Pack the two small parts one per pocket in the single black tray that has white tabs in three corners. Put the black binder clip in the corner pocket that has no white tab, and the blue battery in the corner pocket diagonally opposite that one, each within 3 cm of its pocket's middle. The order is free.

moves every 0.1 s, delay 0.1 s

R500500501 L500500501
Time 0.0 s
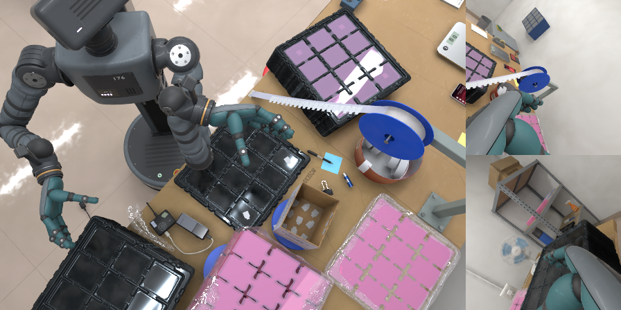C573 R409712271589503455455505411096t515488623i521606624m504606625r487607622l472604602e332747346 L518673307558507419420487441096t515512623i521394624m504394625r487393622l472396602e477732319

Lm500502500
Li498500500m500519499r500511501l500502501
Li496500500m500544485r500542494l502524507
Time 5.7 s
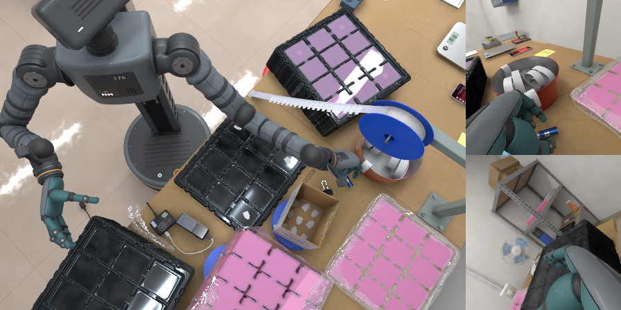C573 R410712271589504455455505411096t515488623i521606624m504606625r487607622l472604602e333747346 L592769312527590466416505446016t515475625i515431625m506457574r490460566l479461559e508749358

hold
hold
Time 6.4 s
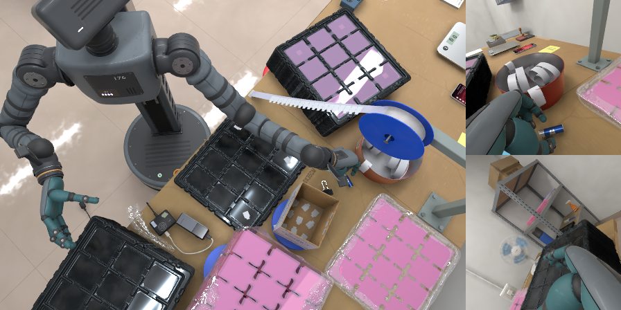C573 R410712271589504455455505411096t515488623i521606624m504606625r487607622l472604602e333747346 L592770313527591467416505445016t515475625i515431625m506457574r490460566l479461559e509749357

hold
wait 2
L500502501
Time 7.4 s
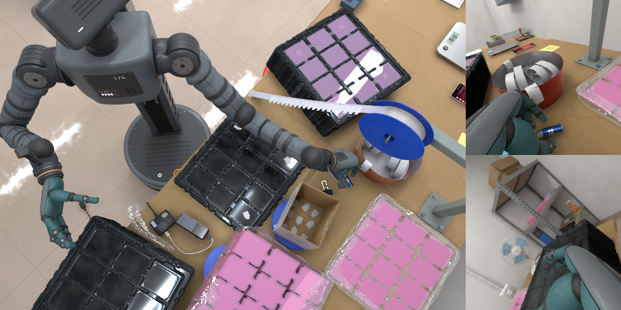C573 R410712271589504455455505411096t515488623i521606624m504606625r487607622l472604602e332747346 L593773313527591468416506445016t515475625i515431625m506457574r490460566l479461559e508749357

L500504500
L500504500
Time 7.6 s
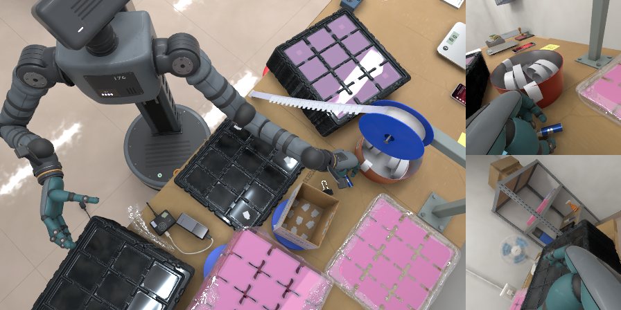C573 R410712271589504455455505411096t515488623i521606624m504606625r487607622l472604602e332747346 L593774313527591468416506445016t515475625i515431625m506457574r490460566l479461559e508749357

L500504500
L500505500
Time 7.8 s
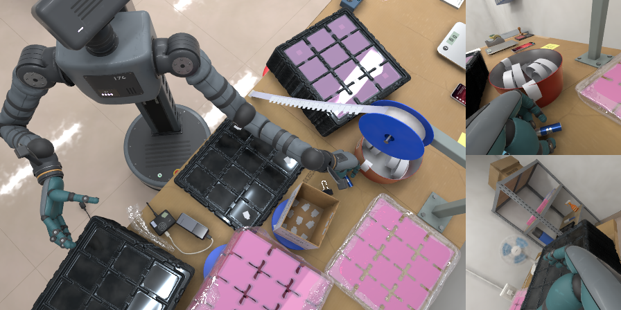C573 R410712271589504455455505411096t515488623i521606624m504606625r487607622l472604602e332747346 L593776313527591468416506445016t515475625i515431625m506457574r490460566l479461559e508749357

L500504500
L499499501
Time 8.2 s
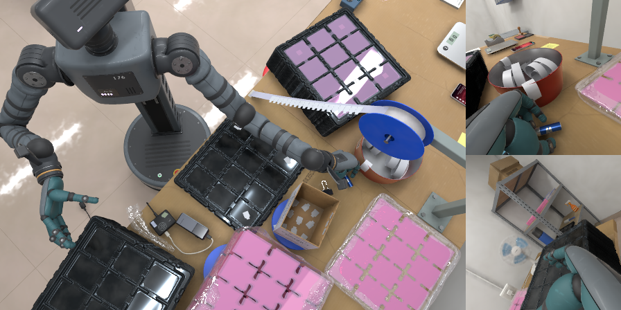C573 R410712271589504455455505411096t515488623i521606624m504606625r487607622l472604602e333747346 L593776313527591468416506445016t515475625i515431625m506457574r490460566l479461559e508749357

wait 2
Lt500500499
Lt500497499i500501500
Lt500494500i500504500
Lt500496500
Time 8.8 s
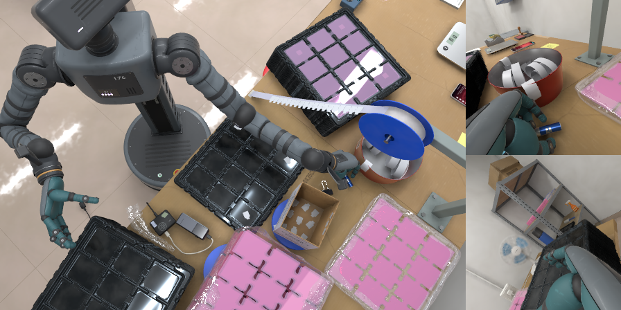C573 R410712271589504455455505411096t515488623i521606624m504606625r487607622l472604602e333747346 L593776313527591468416506445015t515474624i515432625m506457574r490460566l479461559e508749357

Lt500497500i500504500
Lt500496500i500504500
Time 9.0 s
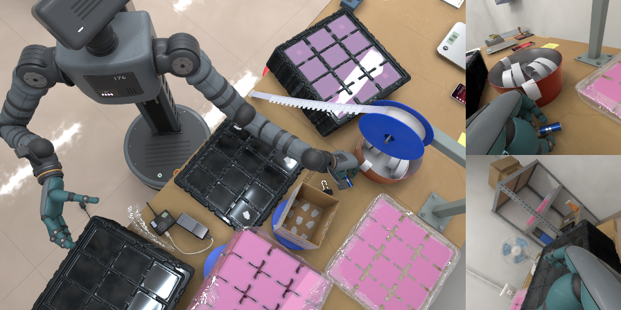C573 R410712271589504455455505411096t515488623i521606624m504606625r487607622l472604602e333747346 L593776313527591468416506445011t515471624i515434625m506457574r490460566l479461559e508749357

Li500504500
Lt500497500i500505500
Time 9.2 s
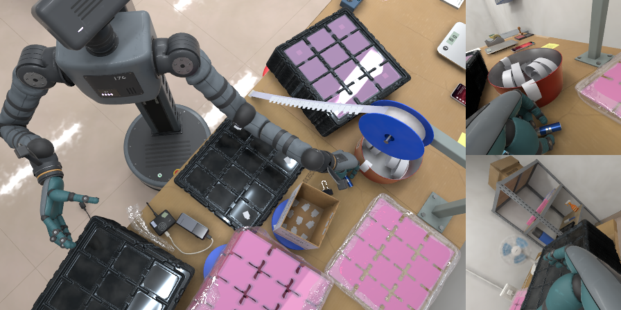C573 R410712271589504455455505411096t515488623i521606624m504606625r487607622l472604602e332747346 L593776313527591468416506445007t515469624i516436625m506457574r490460566l479461559e508749357

Lt500496500i500505500
Lt500496500i501505500
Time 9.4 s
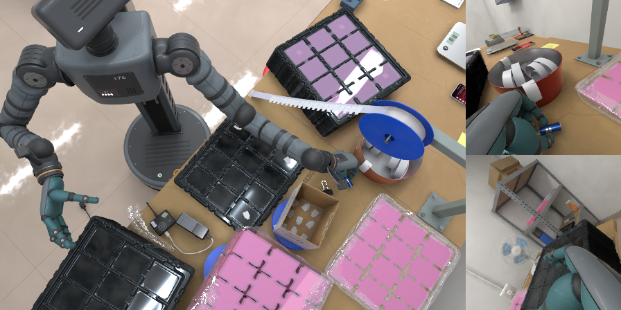C573 R410712271589504455455505411096t515488623i521606624m504606625r487607622l472604602e332747346 L593776313527591468416506445004t515467624i516439625m506457574r490460566l479461559e508749357

Lt500496500
Lt500498499i500504499
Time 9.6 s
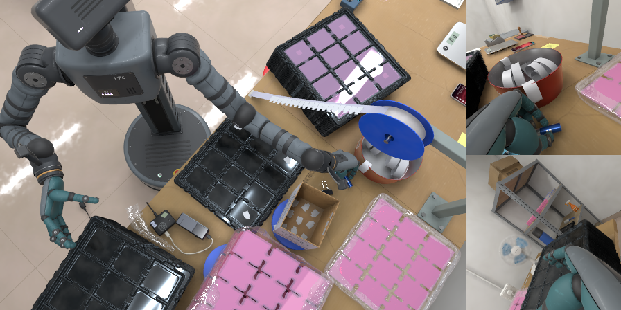C573 R410712271589504455455505411096t515488623i521606624m504606625r487607622l472604602e332747346 L593776313527591468416506445002t515466625i516440626m506457574r490460566l479461559e508749357

Lt501494497i501508497m500500497r500500497l500500498
Ll501500497
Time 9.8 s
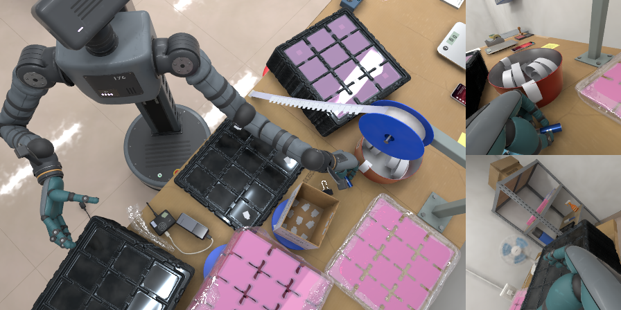C573 R410712271589504455455505411096t515488623i521606624m504606625r487607622l472604602e332747346 L593776313527591468416506445002t515466625i516441626m506457574r490460566l479461559e508749357

L498497501t500491498i501508498m500500497r500500497
L498493502m500500497r500500497l501499497
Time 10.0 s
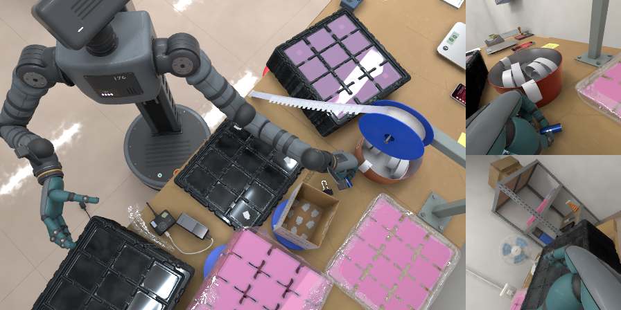C573 R410712271589504455455505411096t515488623i521606624m504606625r487607622l472604602e333747346 L593776313527591468416506445002t516466624i516442625m506457571r490460564l479461557e508749357

L496488503i501507498m500500497r500500497
L495484504t501492498m500500497l500500498
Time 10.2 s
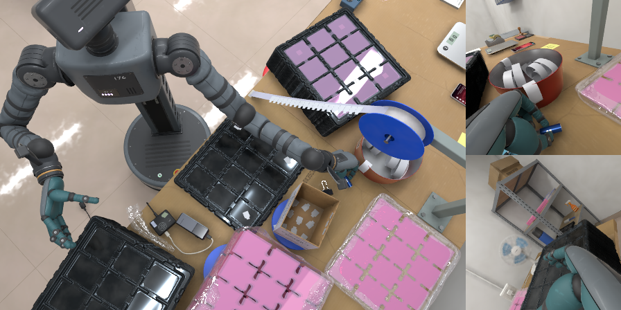C573 R410712271589504455455505411096t515488623i521606624m504606625r487607622l472604602e332747346 L593774313527591468416506445001t515465624i516442626m506456570r490460562l479460556e508749357

L492484505m500500497r500500497l500500498
L490485506
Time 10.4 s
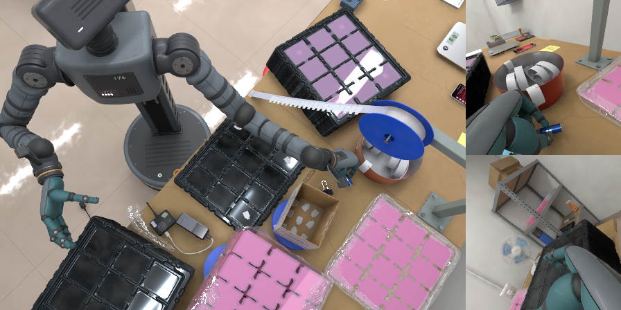C573 R410712271589503455455505411096t515488623i521606624m504606625r487607622l472604602e332747346 L592770314528591468416506445001t515465625i516442626m506456568r490460561l479460555e508750358

L493490504m500500497r500499498l500499498
L497496502t500497499i500503499m500499498
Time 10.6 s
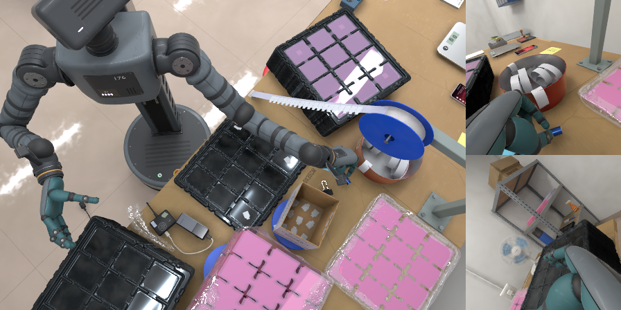C573 R410712271589503455455505411096t515488623i521606624m504606625r487607622l472604602e333747346 L590768315528591468416506445000t516460623i517447624m506456566r490460559l479460553e508750358

Lt499504501i499496501m500500504r500500504l500500503
Lt499500502i500500502m500500509r500500508l500501507
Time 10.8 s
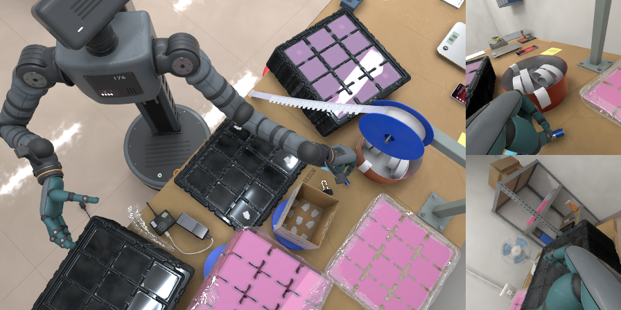C573 R410712271589504455455505411096t515488623i521606624m504606625r487607622l472604602e333747346 L590767315527591468416506445000t516460623i517447624m506456565r490459558l478459553e508750358

hold
Lt500496500i501504500r500500504
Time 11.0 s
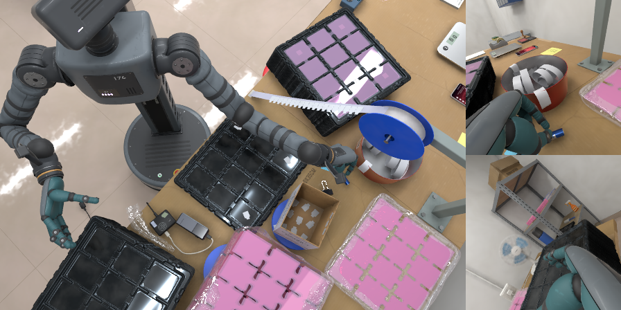C573 R410712271589504455455505411096t515488623i521606624m504606625r487607622l472604602e333747346 L590767315527591468416506445000t515462625i516445626m506457572r490460564l478460557e508750358

Lt500507499i499493499
L499501501t500513500i498486500
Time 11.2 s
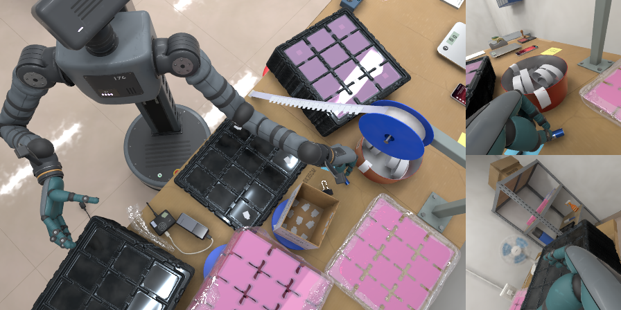C573 R410712271589504455455505411096t515488623i521606624m504606625r487607622l472604602e333747346 L590767315527591468416506445000t515460625i517447626m506456574r490460566l478461559e508750358

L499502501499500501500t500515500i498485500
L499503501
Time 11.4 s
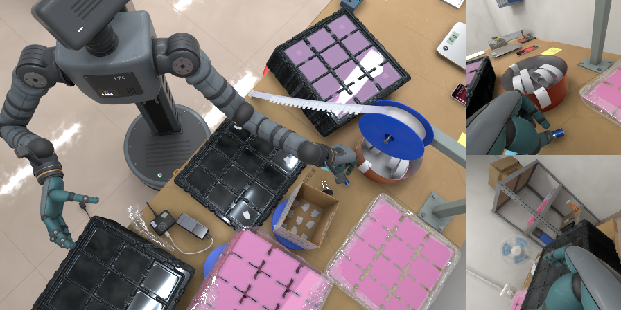C573 R410712271589504455455505411096t515488623i521606624m504606625r487607622l472604602e333747346 L590768315527591468416506445007t515468625i515438626m506456574r490460566l478461560e507750358

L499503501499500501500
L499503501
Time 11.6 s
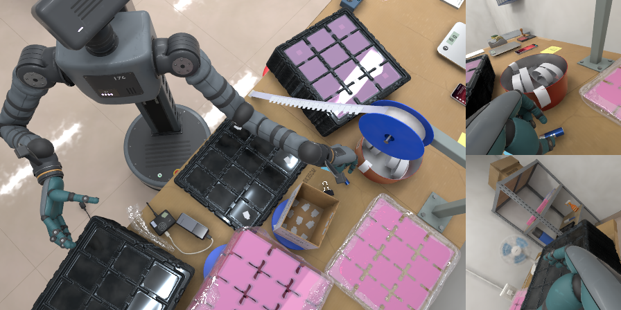C573 R410712271589504455455505411096t515488623i521606624m504606625r487607622l472604602e333747346 L590769315526591467416504445016t515475625i515432626m506456574r490460566l478461560e507751358

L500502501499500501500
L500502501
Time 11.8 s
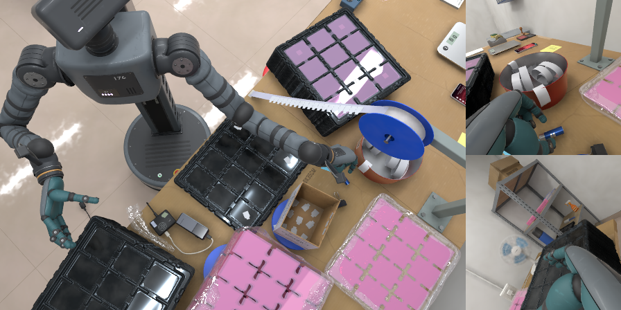C573 R410712271589504455455505411096t515488623i521606624m504606625r487607622l472604602e333747346 L590770315526591467416504445017t515475625i515432626m506456574r490460566l478461560e507751358

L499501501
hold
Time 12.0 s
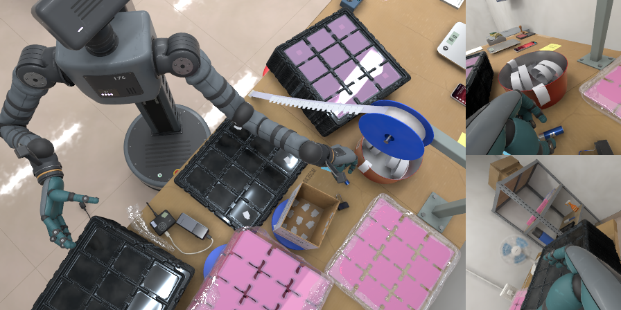C573 R410712271589504455455505411096t515488623i521606624m504606625r487607622l472604602e333747346 L590770315525591466416503445017t515476625i515432626m506456574r490460566l478461560e507751359

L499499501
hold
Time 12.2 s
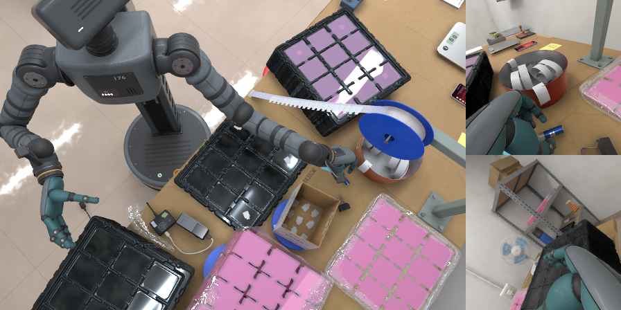C573 R410712271589504455455505411096t515488623i521606624m504606625r487607622l472604602e333747346 L590770315525591466416503445017t515476625i515432626m506456574r490460566l478461560e507751359

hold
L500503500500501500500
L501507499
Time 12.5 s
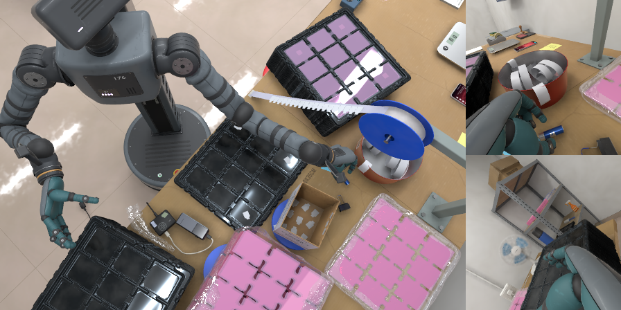C573 R410712271589504455455505411096t515488623i521606624m504606625r487607622l472604602e332747346 L590771315525591466416503446017t515476625i515432626m506456574r490460566l478461560e507751359

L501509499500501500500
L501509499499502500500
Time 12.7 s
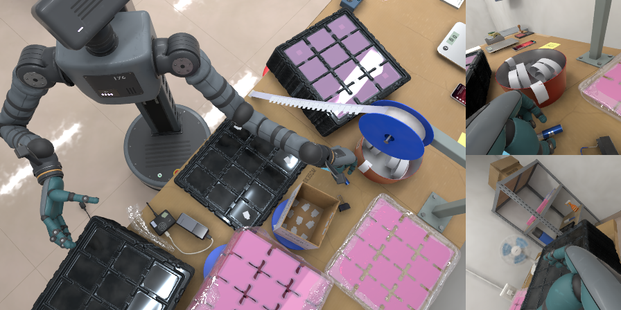C573 R410712271589504455455505411096t515488623i521606624m504606625r487607622l472604602e333747346 L590773314525591466416503446017t515476625i515432626m506456574r490460566l478461560e507751359

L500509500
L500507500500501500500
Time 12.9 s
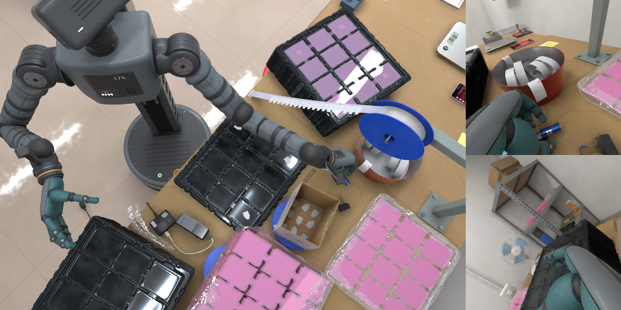C573 R410712271589504455455505411096t515488623i521606624m504606625r487607622l472604602e333747346 L591775314524591465415502448017t515476625i515432626m506456574r490460566l478461560e507751359

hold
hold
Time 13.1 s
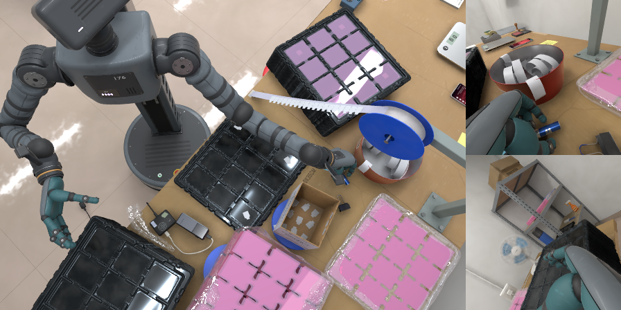C573 R410712271589503455455505411096t515488623i521606624m504606625r487607622l472604602e333747346 L591776314524591465415502448017t515475625i515432626m506456574r490460566l478461560e507751359

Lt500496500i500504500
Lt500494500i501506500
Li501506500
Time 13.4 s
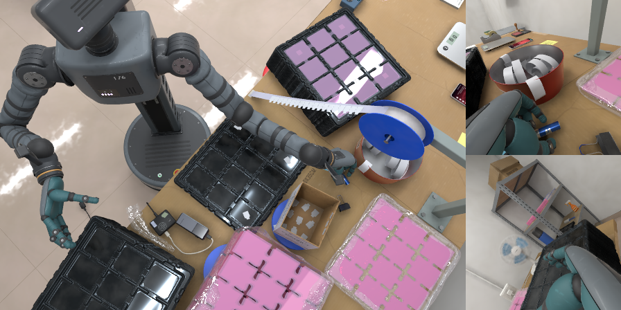C573 R410712271589504455455505411096t515488623i521606624m504606625r487607622l472604602e333747346 L591776314524591465415502448015t515474625i515433626m506456574r490460566l478461560e507751359

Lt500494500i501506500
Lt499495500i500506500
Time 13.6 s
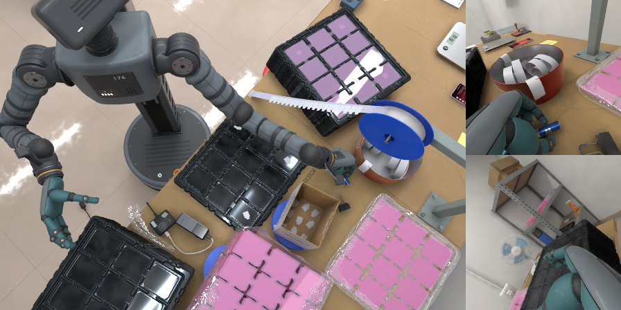C573 R410712271589504455455505411096t515488623i521606624m504606625r487607622l472604602e333747346 L591776314524591465415502448009t516471625i516437626m506456574r490460566l478461560e507751359

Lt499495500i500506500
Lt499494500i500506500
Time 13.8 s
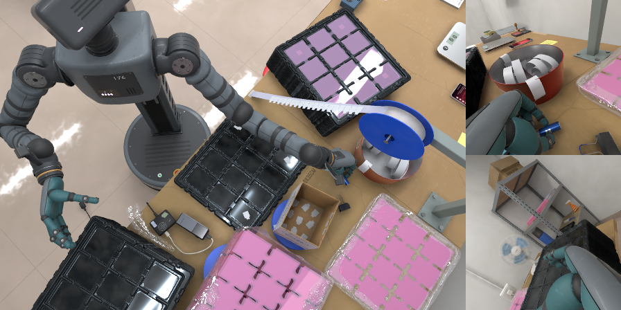C573 R410712271589504455455505411096t515488623i521606624m504606625r487607622l472604602e333747346 L591776314524591465415502448006t516469625i516440626m506456574r490460566l478461560e507751359

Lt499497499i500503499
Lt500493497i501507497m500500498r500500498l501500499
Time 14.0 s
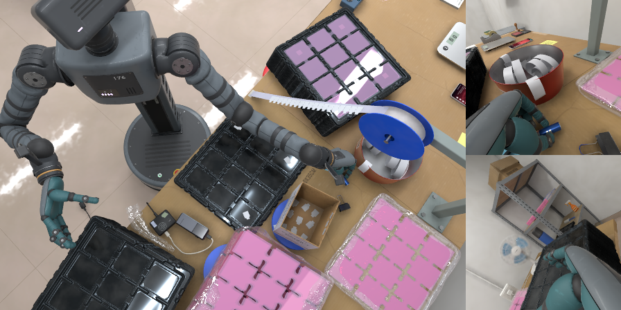C573 R410712271589503455455505411096t515488623i521606624m504606625r487607622l472604602e333747346 L591776314524591465415502448004t516468625i516442626m506456574r490460566l478461560e507751359

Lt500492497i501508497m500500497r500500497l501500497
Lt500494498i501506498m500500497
